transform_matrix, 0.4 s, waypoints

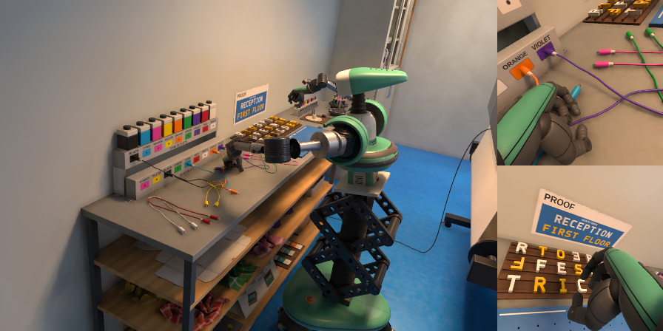R 490 -339 227, 24 11 -96, 89 -42 17, 12, tips 17 28 107, 17 66 108, 6 43 75, -10 41 66, -22 39 60. L 528 164 -4, -21 -32 -92, -82 57 -1, 7, tips 18 -31 106, 18 -63 108, 6 -43 74, -10 -40 66, -22 -39 60. Base. Camera -280 1702 756, 41 -83 -39, -88 -47 9
right matrix: 0.385 0.891 0.240 0.490 0.901 -0.419 0.111 -0.339 0.199 0.174 -0.964 0.227; gripper: 0.012; thumb: 0.017 0.028 0.107; index: 0.017 0.066 0.108; middle: 0.006 0.043 0.075; ring: -0.010 0.041 0.066; little: -0.022 0.039 0.060
left matrix: -0.524 -0.825 -0.212 0.528 -0.759 0.565 -0.323 0.164 0.386 -0.008 -0.922 -0.004; gripper: 0.007; thumb: 0.018 -0.031 0.106; index: 0.018 -0.063 0.108; middle: 0.006 -0.043 0.074; ring: -0.010 -0.040 0.066; little: -0.022 -0.039 0.060
base: 0.000 0.000 0.000

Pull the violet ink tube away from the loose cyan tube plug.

right index: 0.017 0.067 0.108; little: -0.021 0.039 0.060
left matrix: -0.524 -0.825 -0.212 0.528 -0.759 0.565 -0.322 0.164 0.386 -0.008 -0.923 -0.004; gripper: 0.001; thumb: 0.018 -0.036 0.106; index: 0.018 -0.059 0.108; little: -0.021 -0.039 0.059
